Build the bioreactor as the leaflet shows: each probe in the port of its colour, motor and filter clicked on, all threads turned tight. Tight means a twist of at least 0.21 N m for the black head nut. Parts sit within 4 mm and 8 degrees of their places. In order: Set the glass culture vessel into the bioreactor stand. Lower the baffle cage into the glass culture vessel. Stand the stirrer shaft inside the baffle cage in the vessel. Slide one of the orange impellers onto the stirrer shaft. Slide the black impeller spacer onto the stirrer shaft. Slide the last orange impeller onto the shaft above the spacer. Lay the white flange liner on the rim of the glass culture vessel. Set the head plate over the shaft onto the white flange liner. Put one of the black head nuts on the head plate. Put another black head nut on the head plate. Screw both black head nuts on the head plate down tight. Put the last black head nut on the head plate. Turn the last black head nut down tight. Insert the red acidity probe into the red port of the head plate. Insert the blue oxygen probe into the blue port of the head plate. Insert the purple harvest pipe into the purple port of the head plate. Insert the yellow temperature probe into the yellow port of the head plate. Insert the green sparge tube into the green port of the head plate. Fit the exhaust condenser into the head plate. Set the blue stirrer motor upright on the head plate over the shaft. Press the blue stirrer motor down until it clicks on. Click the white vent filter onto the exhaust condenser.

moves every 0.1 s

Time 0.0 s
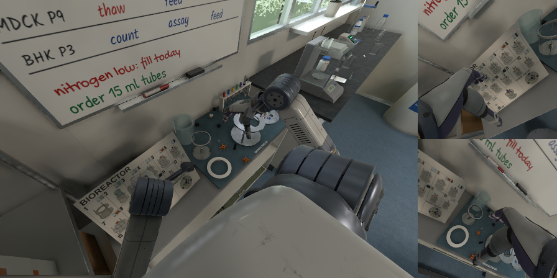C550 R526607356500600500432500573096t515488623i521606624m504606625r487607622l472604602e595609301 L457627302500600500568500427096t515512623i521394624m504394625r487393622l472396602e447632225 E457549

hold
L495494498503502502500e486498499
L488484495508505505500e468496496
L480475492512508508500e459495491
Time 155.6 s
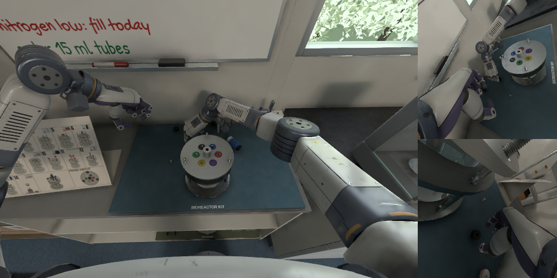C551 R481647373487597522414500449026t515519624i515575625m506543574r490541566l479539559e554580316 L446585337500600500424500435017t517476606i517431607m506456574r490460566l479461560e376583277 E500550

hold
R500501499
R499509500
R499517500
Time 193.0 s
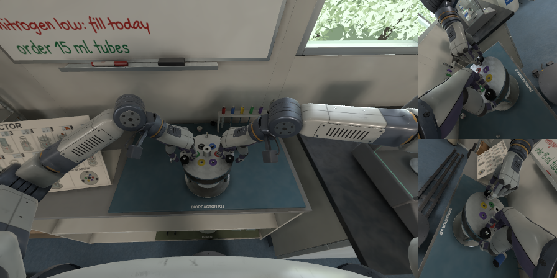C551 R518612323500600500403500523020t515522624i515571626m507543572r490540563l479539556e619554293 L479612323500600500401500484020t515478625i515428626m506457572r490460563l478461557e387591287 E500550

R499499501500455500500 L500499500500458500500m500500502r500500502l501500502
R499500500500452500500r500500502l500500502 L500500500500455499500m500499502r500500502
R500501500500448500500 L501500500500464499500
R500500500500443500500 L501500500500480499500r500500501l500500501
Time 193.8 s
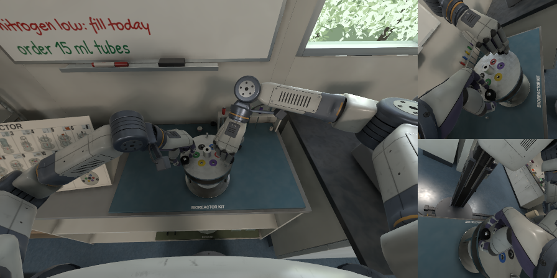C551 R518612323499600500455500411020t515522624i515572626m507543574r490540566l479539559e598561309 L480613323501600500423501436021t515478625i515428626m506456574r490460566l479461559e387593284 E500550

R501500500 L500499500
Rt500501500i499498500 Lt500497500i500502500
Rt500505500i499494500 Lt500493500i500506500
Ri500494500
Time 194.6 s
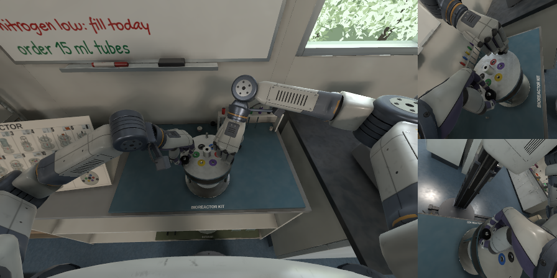C551 R518612323500600500457500410013t515527624i515566625m507543574r490540566l479539559e596560311 L480612323501600500423501436013t515473625i515434626m506456574r490460566l479461559e386593284 E500550

Rt502520494i504478493m500500497r500500497l501500497 Lt502477493i503520493r500500497l501500497
Rt502520494i504478493m500500497 Lt502476493i503521493m500500497l501500497
Rt502521493i503478492m500500497r500500497l501501497 Lm500500497r500500497l501499497
Ri503478492m500500497r500500497 Lm500500497r500500497l501500497
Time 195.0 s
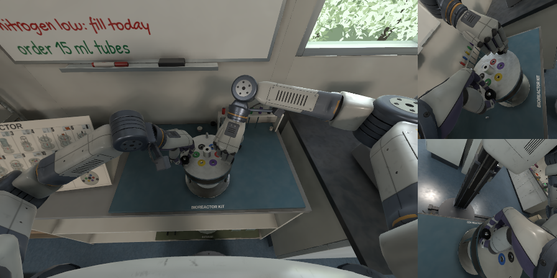C550 R518612323500600500457500410011t515528624i515565625m507543570r490540562l479540556e596560311 L480612323501600500423501436011t515472625i515435625m506456570r490460562l479460556e387593284 E500550

R500500501500514500500m500500497l500500498 L500500500500513500500m500500497l500500498
R500500501500535500500m500500497r500500497l500500498 L500500500500533501500m500500497r500500497l500500498
R501500500500552500500e539497475 L500500500500549501500
R501500500500559500500m500500497r500501497l500501498 L501500500500555500500t501479493i504522492m500500497r500499497l500499498
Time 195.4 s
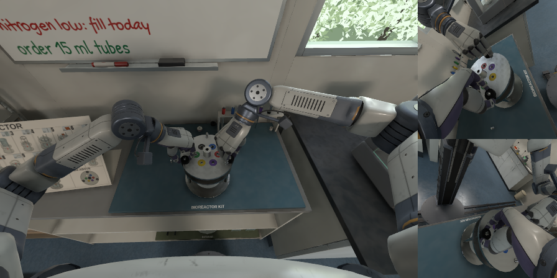C550 R518612323500600500421501438011t514529624i516565625m507543567r490540559l479540553e604560306 L479612323499600500403500475011t516471625i515434626m506456567r491460559l479460553e386590285 E500550

R501500501500558500500 L501500500500544499500
R501500501500555501500 L500500500500525499500t500479493m500500497r499499498
R501500501501551501500t504519494m500501498r499501499l500501499e524485478
R501500500501548501500 Lm500499498r499499499l500499499
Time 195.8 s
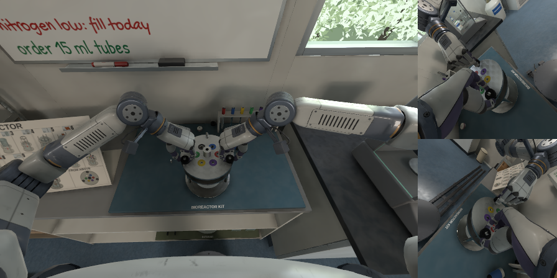C551 R518612323500600500400500497011t515529624i516566626m507544564r490541557l479541552e617557296 L480612323501600500400501506011t517471625i515434626m506456564r490459557l479460552e388589289 E500550

R501500500500545500500e511495489 Le499499499
R501500500500536500500t501511497i501487496e506509493 Lt499488497i502513497e502503500
R501500500500521500500t500501500i500499500m500499501 Lt500499500i500501500m500501501r500501500l500501501
Rt500498500i500502500r501500500 Lt500502500i500498500
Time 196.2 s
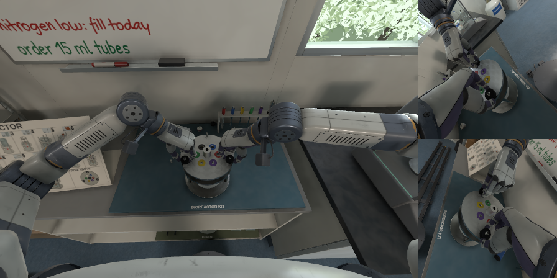C551 R518612323500600500410500543013t514528624i516567626m507544564r490541557l478542552e619557293 L480612323501600500400501506013t517472625i515433626m506456563r490459557l478459552e389590289 E500550

R501500501500502500500t500496500i500504500 Lt500504500i500496500
Rt500496500i500504500 Lt500507500i501495500m500500502r500500502l501500501
Lt499506500m500500506r500500502l501501504
Rt500498500m500500503r499499502l500499501 Lt498503500i500499500m500500506r500500505l501501503
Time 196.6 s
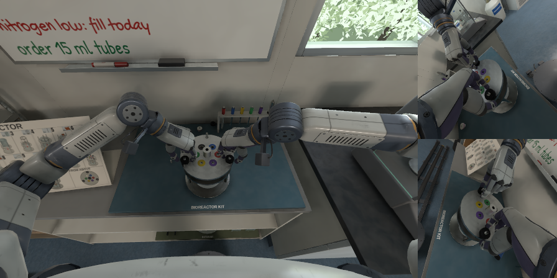C551 R518613323500600500410500544018t514524624i516571626m507543564r491541557l478542552e619557292 L480612323500600500400500506021t516478625i515428626m506456567r490459559l479460554e388590289 E500550

Rm500500506r500498503l501497503 Lm500500506
Rt501499500m500500506r500499506l500498505 Lm500500505l500500502
Ri499500499m499500506r500500504l500500504 Lm500500502r500500502
Rm499500504r500500503l500500503 Lm500500502r500500502l500500502
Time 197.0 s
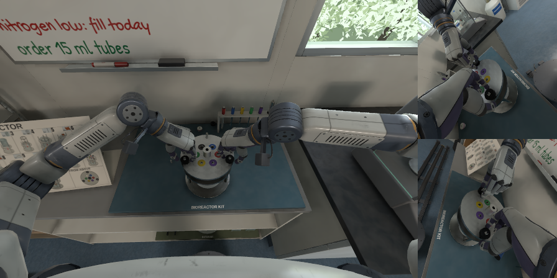C551 R518613323500600500410500544019t515523624i515571625m506543572r490540563l478540556e620557293 L480612323500600500400500506021t515478625i515428626m506456572r490460563l478461557e388590289 E500550

Ri499500500m500500503r500500502l501499502 Lm500500502r500500502
Rr500500502l501499503 Lr500500502l501500502
R500500500500498500500r500500502l500500502 L500500500500498500500r500500502
R500500499500485500500e500493501 L500500500500486500500r500500502l500500502
R500500500500470500500r500500501 L500500500500471500500l500500501
